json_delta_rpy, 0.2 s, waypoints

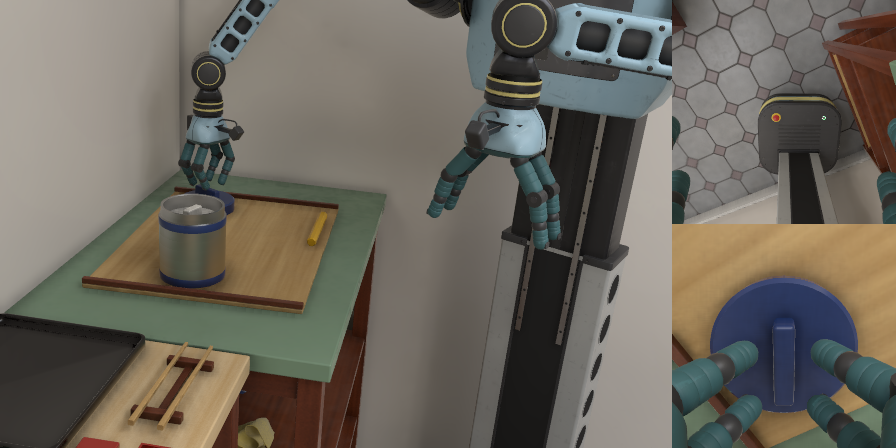R 181 -655 932, 0 0 -100, 100 -2 0, 29, tips 18 -22 131, 19 23 131, -19 22 131, -19 -22 131. L 473 83 1132, 0 0 -100, 0 -100 0, 112, tips 19 66 131, 19 -66 131, -19 -66 131, -19 66 131. Base. Camera 1269 403 1435, -77 -52 -36, -58 81 7

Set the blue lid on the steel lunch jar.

{"right": {"position": {"x": 0.1, "y": -0.9, "z": -18.0}, "rotation": {"roll": -0.6, "pitch": -0.3, "yaw": 0.0}, "grip": 0.19, "thumb": {"thumb_x": 0.0, "thumb_y": 4.0, "thumb_z": 0.0}, "index": {"index_x": 0.0, "index_y": -4.0, "index_z": 0.0}, "middle": {"middle_x": 0.0, "middle_y": -5.0, "middle_z": 0.0}, "ring": {"ring_x": 0.0, "ring_y": 5.0, "ring_z": 0.0}}, "left": {"position": {"x": 0.3, "y": -0.6, "z": -0.2}, "rotation": {"roll": 0.0, "pitch": -0.1, "yaw": 0.0}}, "base": {"forward": 0.2, "left": 0.3, "turn_left": 0.0}}
